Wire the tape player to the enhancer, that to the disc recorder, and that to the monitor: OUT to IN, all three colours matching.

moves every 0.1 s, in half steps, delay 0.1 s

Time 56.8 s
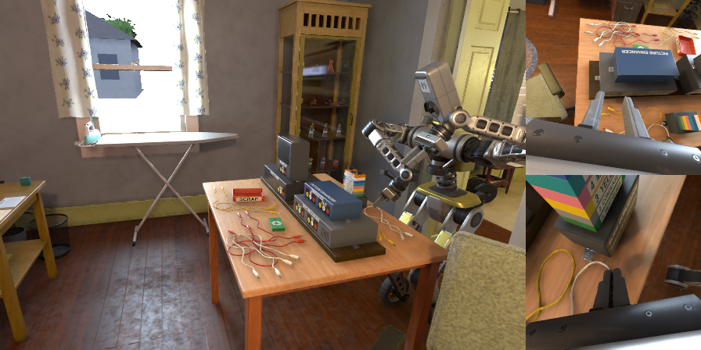C518 R633642589455582536562500579003e634560626 L624571513432573497496500600030e730549499

R515436488498492498500
R517424490498492498500
R517414488498490496500
R519406488500486496500
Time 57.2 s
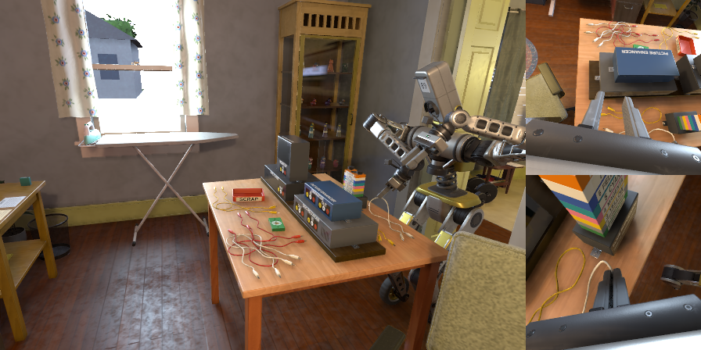C518 R637629587454583532558500582003e635552628 L624571513432573497496500600030e730549499

R517400490500482496500
R515396492498480496500
R514396495498480496500e525426532
R510396497498480496500e530426535
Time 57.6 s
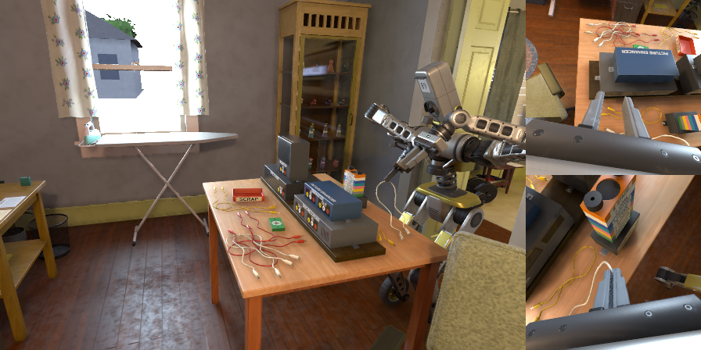C518 R641608584453585525547500588003e637541633 L624571513431573497496500600030e730549499

R510394499500476496500e522440540
R507396505500474496500e525440546
R503398510500472498500e523444552
R500404518498470498500
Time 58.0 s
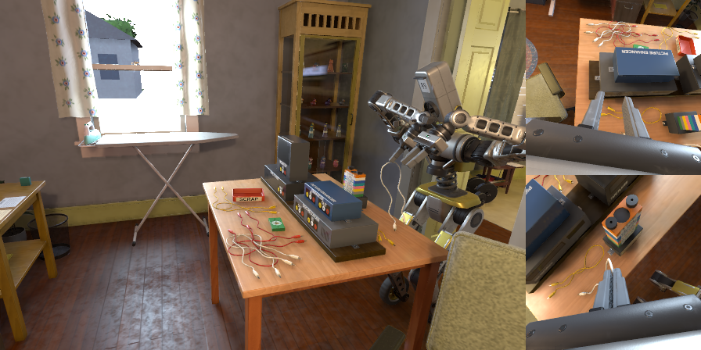C518 R643585584452586516531500595003e643526642 L624571513432573497496500600030e730549499

R495410529500468500500e511462567
R490420539500466502500e514462579
R489428547500466502500e505476586
R484440558500464502500
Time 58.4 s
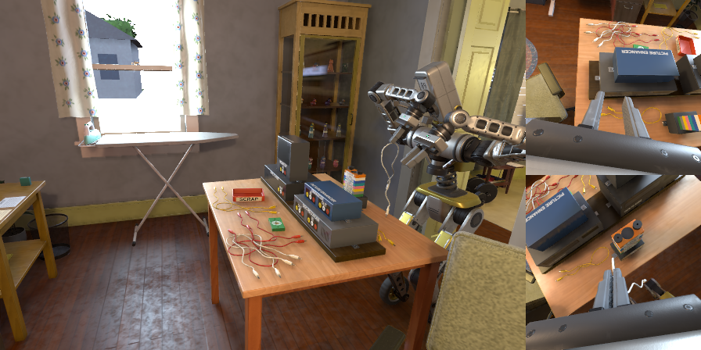C518 R642566590450586503507500600003e646517656 L624571513431573497496500600030e730549499

R478450566498462504500
R475460575499462506500
R474468581499462508500
R472478581499464508500
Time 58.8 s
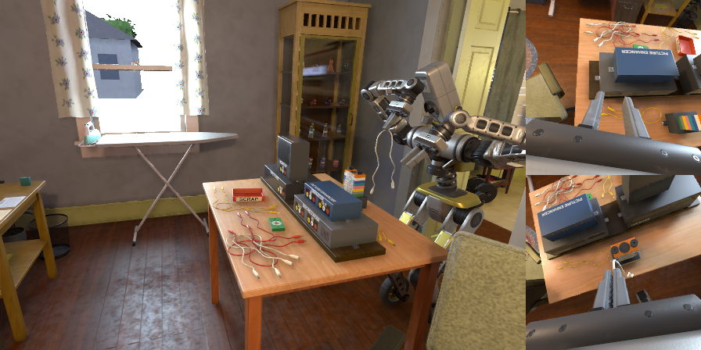C518 R638554604448585488480501598003e642519678 L624571513431573497496500600030e730549499

R472486579499466506500
R475492573499470506500
R478496566499474506500
R481496554499478506500
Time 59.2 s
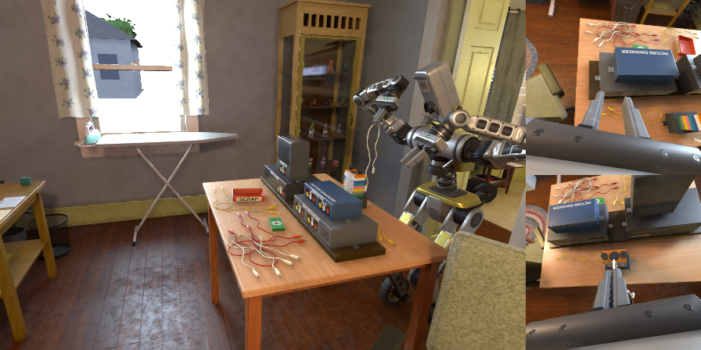C518 R631551622449581472453501588003e640532705 L624571513431573497496500600030e730549499

R484496546498482504500
R489498535498486502500e513530545
R492498525498490502500
R496498517500494502500
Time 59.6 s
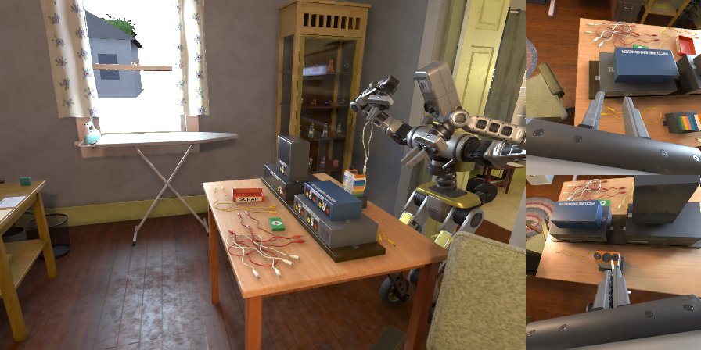C518 R628550631450579465443501582003e642539713 L624571513431573497496500600030e730549499

R497500508500496500500
R498500504500498500500
hold
R500500500
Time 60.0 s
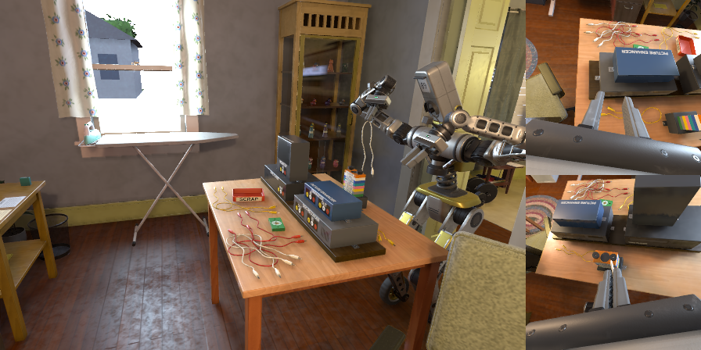C518 R628550633451579463440501580003e643541716 L624571513432573497496500600030e730549499

hold
hold
hold
hold
